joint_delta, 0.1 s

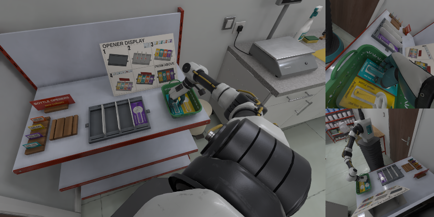R joints 7 55 71 91 -76 -79, 374 -512 879, 0 0 -100, 54 84 0, 12, tips 15 28 124, 15 66 125, 6 44 74, -10 40 66, -22 39 59. Torso joints 446. Base. Head -46 51. Camera 44 -62 1542, 43 -45 -78, -72 -69 0

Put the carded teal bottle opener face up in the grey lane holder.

R500501501500500500488t500505500i500495500m500500500r500500500l500500500 B500500500
